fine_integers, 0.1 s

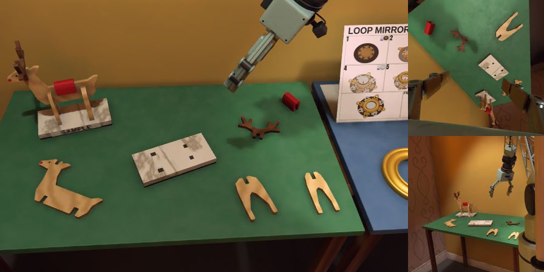R 554 -595 279, 40 -18 -90, 54 84 8, 158. Camera 713 159 856, -5 -68 -73, -100 7 1
55398,-59512,27899,7877,25770,-750,15766

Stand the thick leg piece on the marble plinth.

55300,-58198,26199,6397,26398,-86,11774
